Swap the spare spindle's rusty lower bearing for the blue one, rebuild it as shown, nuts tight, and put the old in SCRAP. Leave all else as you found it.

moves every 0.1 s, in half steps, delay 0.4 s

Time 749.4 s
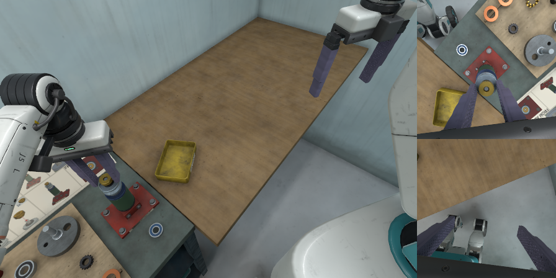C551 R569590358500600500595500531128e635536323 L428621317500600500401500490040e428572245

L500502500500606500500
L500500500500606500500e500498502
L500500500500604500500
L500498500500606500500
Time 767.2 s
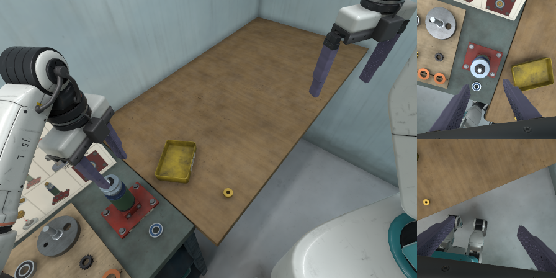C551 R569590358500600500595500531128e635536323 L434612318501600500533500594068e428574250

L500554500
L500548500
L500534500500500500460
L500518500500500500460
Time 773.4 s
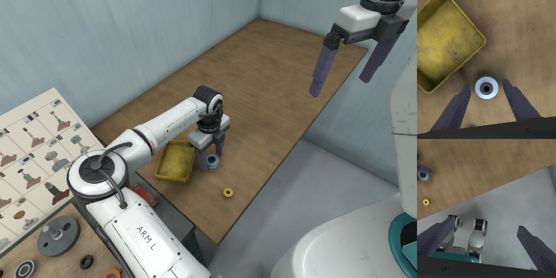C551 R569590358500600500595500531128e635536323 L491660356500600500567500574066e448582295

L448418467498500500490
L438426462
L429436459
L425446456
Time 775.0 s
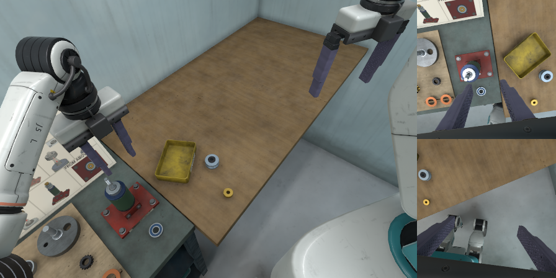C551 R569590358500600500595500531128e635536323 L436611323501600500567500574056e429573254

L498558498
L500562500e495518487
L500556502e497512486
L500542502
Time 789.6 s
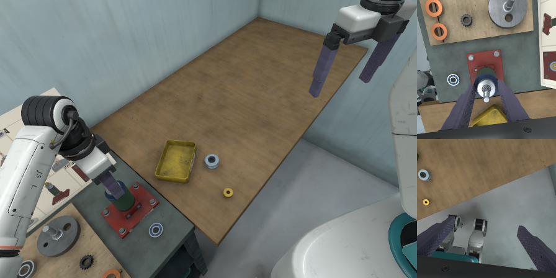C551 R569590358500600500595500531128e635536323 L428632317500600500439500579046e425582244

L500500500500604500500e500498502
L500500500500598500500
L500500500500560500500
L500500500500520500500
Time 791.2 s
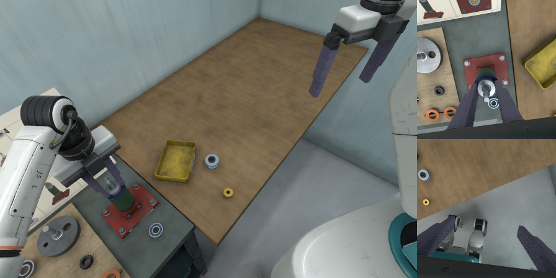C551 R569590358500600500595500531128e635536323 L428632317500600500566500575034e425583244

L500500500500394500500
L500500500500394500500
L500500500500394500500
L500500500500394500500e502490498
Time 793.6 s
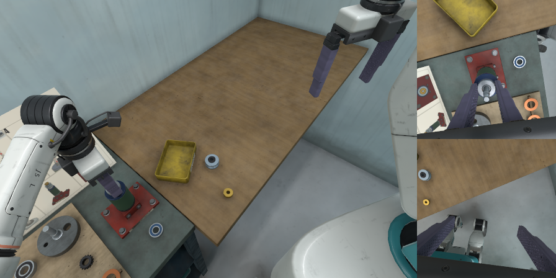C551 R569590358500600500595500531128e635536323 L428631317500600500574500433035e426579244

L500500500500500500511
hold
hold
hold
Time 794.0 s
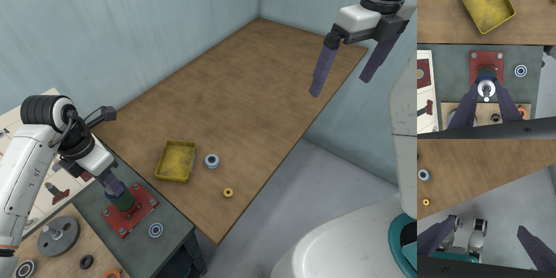C551 R569590358500600500595500531128e635536323 L428631317500600500585500447034e426578244

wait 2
L500500500500508500500
L500500500500546500500
L498500500500584500500
L498500498500602500500
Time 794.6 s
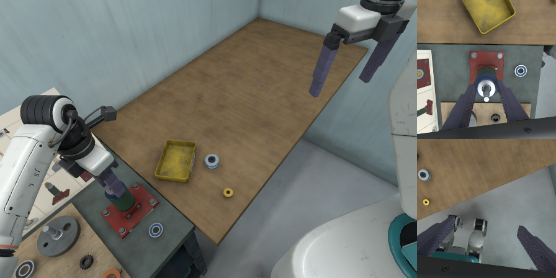C551 R569590358500600500595500531128e635536323 L428631317500600500585500447045e426578244

L500500498500606500500
L502500500500606500500e500498500
L500502502500604500500
L500500502500604500500
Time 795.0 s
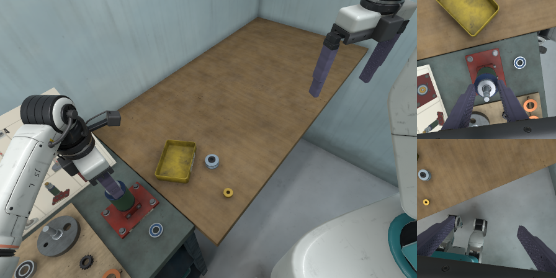C551 R569590358500600500595500531128e635536323 L428631317500600500562500422045e426579244

L500500500500606500500
L500500500500606500500
L500500498500604500500e500500500
L500500500500604500500
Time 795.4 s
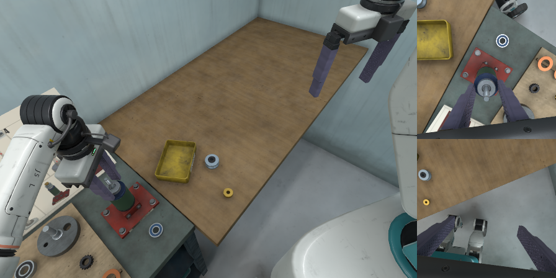C551 R569590358500600500595500531128e635536323 L428631317500600500486500401045e426579244

L500500500500606500500
L500500500500606500500
L500500500500606498500e500500500
L500500500500606498500
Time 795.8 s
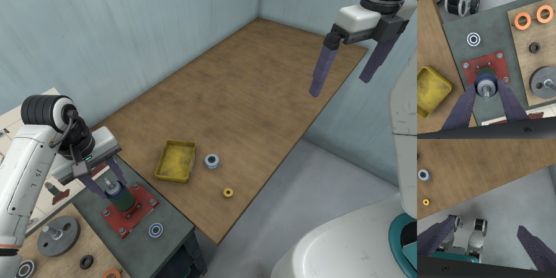C551 R569590358500600500595500531128e635536323 L428632317500600500418500442045e426580244

L500500500500604500500
L500500500500604500500
L500500500500606500500e500500500
L500500500500606500500
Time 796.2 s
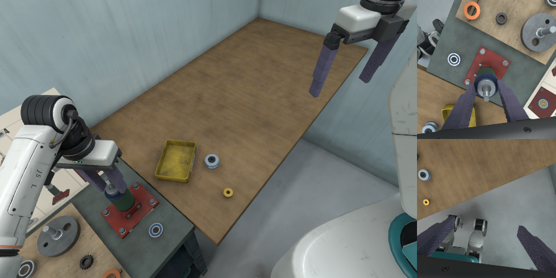C551 R569590358500600500595500531128e635536323 L428632317500600500402500521045e425581244

L500500500500604500500
L500500500500604500500e500500502
L500500500500606500500
L500500500500606500500
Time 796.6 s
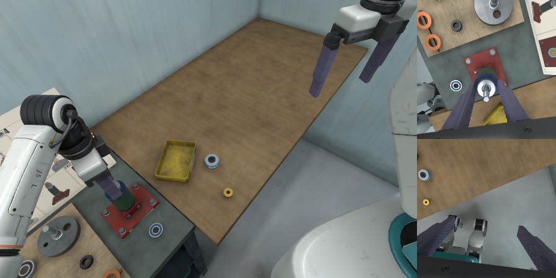C551 R569590358500600500595500531128e635536323 L428631317500600500448500585045e425582244

L500500500500598500500
L500500500500560500500
hold
L500500500500502500500
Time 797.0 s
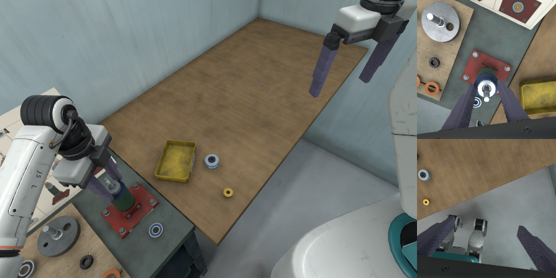C551 R569590358500600500595500531128e635536323 L428631317500600500526500597045e425582244

L500500500500500500460
L500500500500500500460
L500500500500500500460
hold
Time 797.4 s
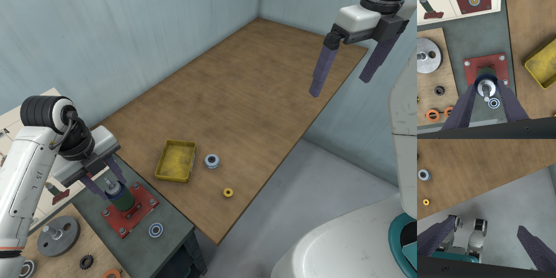C551 R569590358500600500595500531128e635536323 L428632317500600500567500574045e425583244

L500500500500500500460
L500500500500498500490
L500500500500492500490e502490498
L500500500500456500490
L500500500500414500500
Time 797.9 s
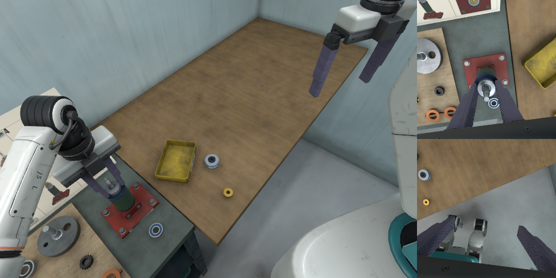C551 R569590358500600500595500531128e635536323 L428631317500600500567500574035e425583244

L500500500500398500500
L500500500500396500500
L500500500500394500500
L500500500500394500500e502492500
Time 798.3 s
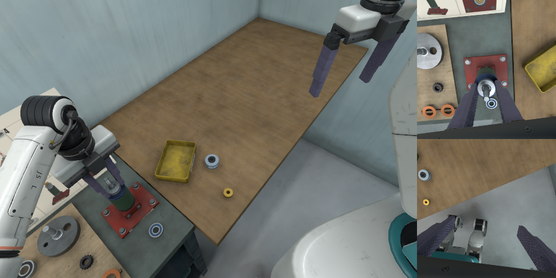C551 R569590358500600500595500531128e635536323 L428631317500600500547500588035e425582244

L500500500500394500500
L500500500500394500500
L500500500500396500500
L500500500500396500500
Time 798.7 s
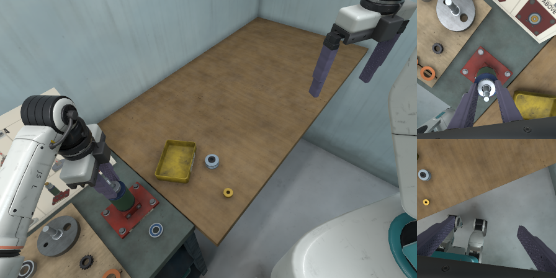C551 R569590358500600500595500531128e635536323 L428631317500600500478500598035e425582244

L500500500500394500500e502492496
L500500500500394500500
L500500500500394500500
L500500500500394500500
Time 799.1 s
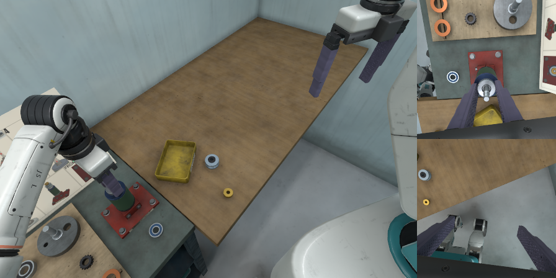C551 R569590358500600500595500531128e635536323 L428631317500600500414500552035e425581244

L500500500500394500500
L500500500500394500500
L500500500500396500500e502490496
L500500500500396500500
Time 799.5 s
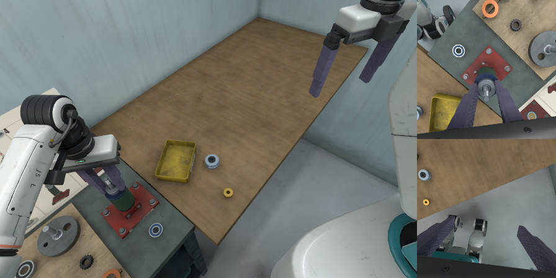C551 R569590358500600500595500531128e635536323 L428631317500600500404500473035e426580244

L500500500500394500500
L500500500500394500500
L500500500500394500500
L500500500500394500500
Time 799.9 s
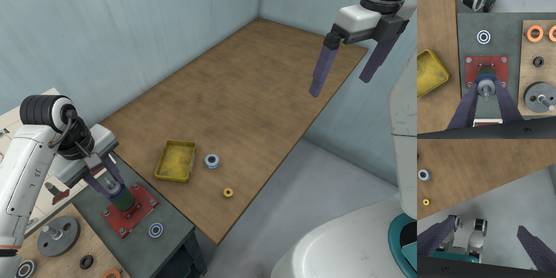C551 R569590358500600500595500531128e635536323 L428631317500600500463500407035e426579244

L500500500500396500500e502492500
L500498500500402500500
L500496500500440500500
L500492500500480500500
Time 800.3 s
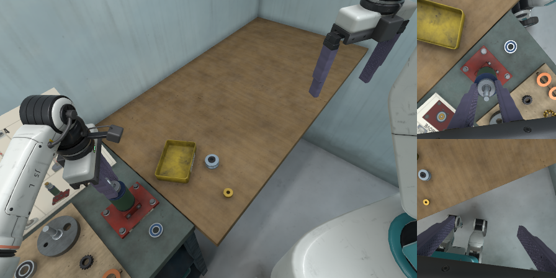C551 R569590358500600500595500531128e635536323 L428631317500600500533500406035e426580244

hold
hold
hold
L500482500
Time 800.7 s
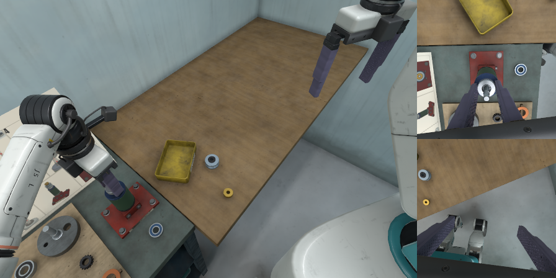C551 R569590358500600500595500531128e635536323 L428631317500600500584500446035e426579243

L500464498500502500500
L502446500500514500500
L502438500498530500500
L502444500498546500500
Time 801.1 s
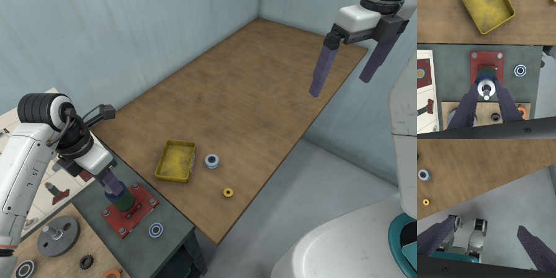C551 R569590358500600500595500531128e635536323 L428630317500600500585500447035e426578244

L508456503500558500500
L525468509500564500500e507480513
L544478515500564500500e510476517
L556486520500564500500
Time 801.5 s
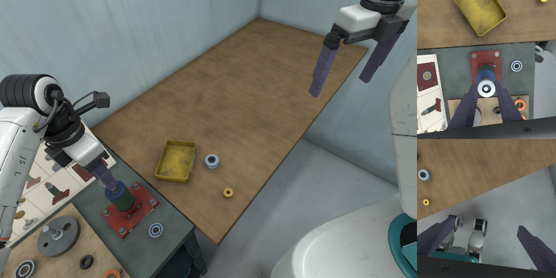C551 R569590358500600500595500531128e635536323 L428619317500600500578500437035e427575246

L565492521500564500500
L577502526500566500500
L590510531502564500500
L596518532500564498500
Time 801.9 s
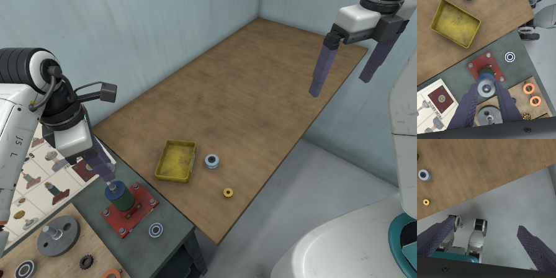C551 R569590358500600500595500531128e635536323 L433612319500600500541500409035e429570249

L594526532500564498500
L590536533500564498500
L588546531502564498500e519498548
L581556527502564498500
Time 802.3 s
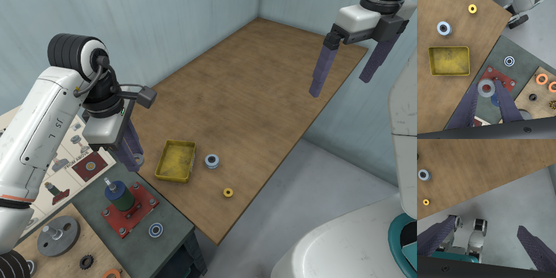C551 R569590358500600500595500531128e635536323 L453612326499600500485500401035e432567259

L575564524500564498500
L565574523500564498500
L556584520502562500500
L544590515502550500500
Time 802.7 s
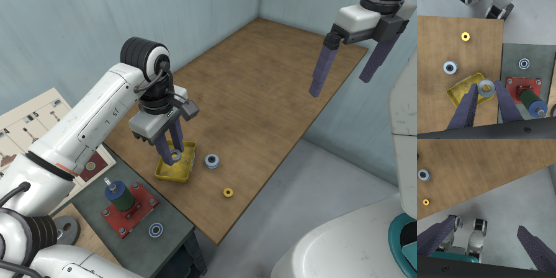C551 R569590358500600500595500531128e635536323 L471620332500600500444499417035e435567268

L533594510502536498500e507534529
L521594508502518498500
L511590505
L504570502500500500500
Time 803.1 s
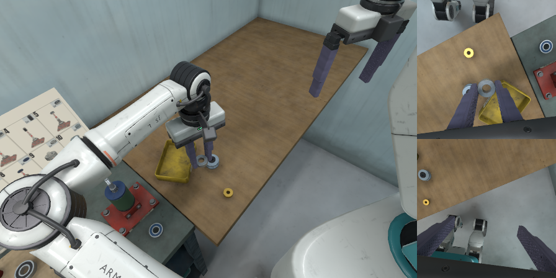C551 R569590358500600500595500531128e635536323 L486636338500600499411499454035e439572279

L502548500
L500532500
L500520500
L498508500
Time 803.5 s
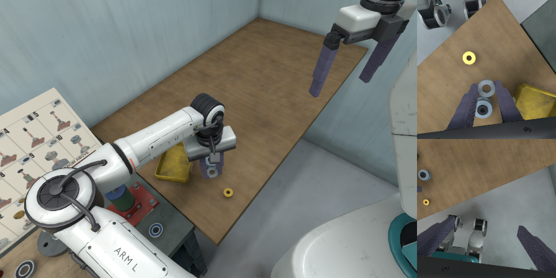C551 R569590358500600500595500531128e635536323 L491657339500600500405500470035e440580285

L500502500
hold
hold
L500502500500500500519
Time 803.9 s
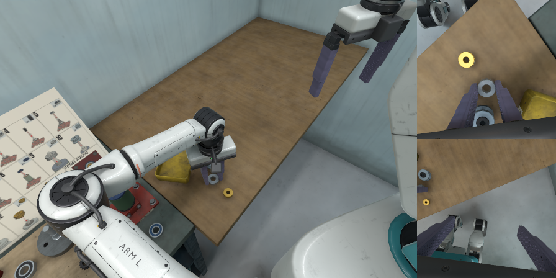C551 R569590358500600500595500531128e635536323 L492665339500600500405500470035e440584287

hold
hold
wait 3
L500492500
L500476500
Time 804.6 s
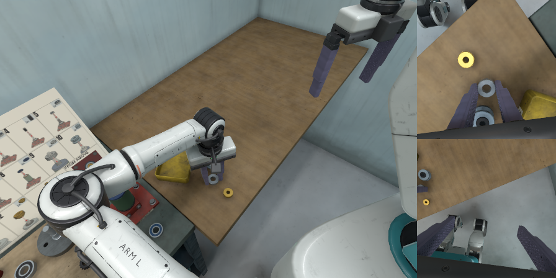C551 R569590358500600500595500531128e635536323 L492666339500600500405500470050e440584287

L498452500500508500500
L496428498500522500500
L490412497500538500500e498462482
L481404494500554500500e495462476
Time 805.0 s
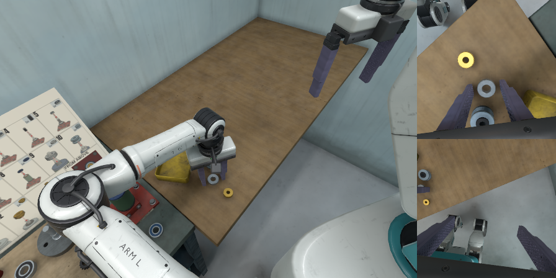C551 R569590358500600500595500531128e635536323 L492665339500600500405500470054e440584287

L471404489500564500500e491472473
L460410486498568500500e489476469
L448416484498568500520
L438424481500566500500
